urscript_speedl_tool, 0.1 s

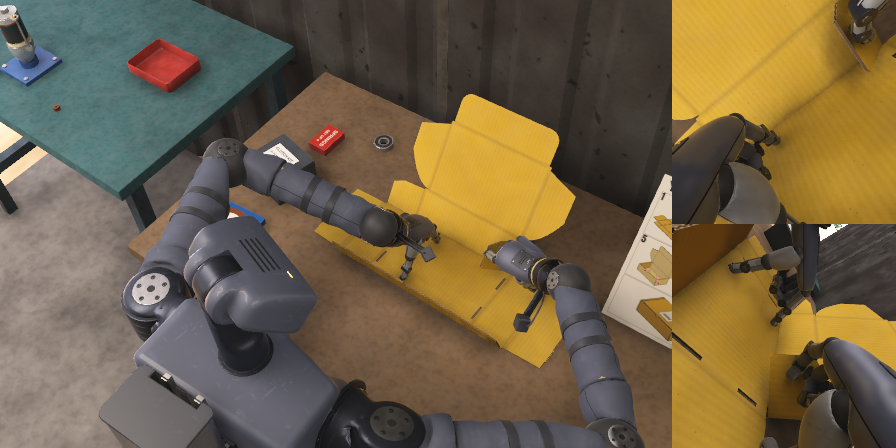R 224 1327 945, 9 90 43, -71 -24 66, 42, tips 15 8 117, 15 85 118, 6 44 74, -10 40 66, -21 39 59. L 51 1357 1019, 1 100 0, -65 1 -76, 69, tips 14 11 123, 15 -104 124, 7 -43 74, -9 -40 66, -21 -39 59. Base. Camera 1370, -7 77 64, 100 9 0

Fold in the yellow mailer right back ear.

speedl(in_tool([-0.079, 0.078, 0.076, 0.00, 0.00, 0.00]), a=5) # right
rq_move(143) # right
set_thumb([0.000, 0.000, 0.000]) # right
set_index([0.000, 0.000, 0.000]) # right
set_middle([0.000, 0.000, 0.000]) # right
set_ring([0.000, 0.000, 0.000]) # right
set_little([0.000, 0.000, 0.000]) # right
speedl(in_tool([0.000, 0.000, 0.000, 0.00, 0.00, 0.00]), a=5) # left
rq_move(111) # left
set_thumb([0.000, 0.000, 0.000]) # left
set_index([0.000, 0.000, 0.000]) # left
set_middle([0.000, 0.000, 0.000]) # left
set_ring([0.000, 0.000, 0.000]) # left
set_little([0.000, 0.000, 0.000]) # left
set_base([0.000, 0.000, 0.00])
